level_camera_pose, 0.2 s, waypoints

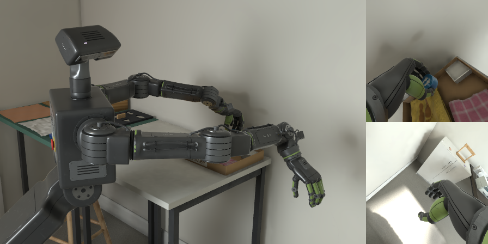R 410 690 1343, -1 100 3, 75 3 -66, 54, tips 15 13 124, 21 81 125, 4 81 125, -13 82 122, -28 84 109. L 230 648 1858, 12 98 13, -79 18 -59, 40, tips 15 -18 125, 21 -72 125, 4 -74 125, -12 -67 122, -27 -69 109. Base. Camera 753, 1 31 95, 100 -2 0
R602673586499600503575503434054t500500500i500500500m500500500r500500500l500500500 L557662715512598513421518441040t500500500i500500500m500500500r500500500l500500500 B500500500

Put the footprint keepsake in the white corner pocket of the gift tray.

R602673586499600503575503434053 L562663710513598514420518443025t500485498i500507499m500506499
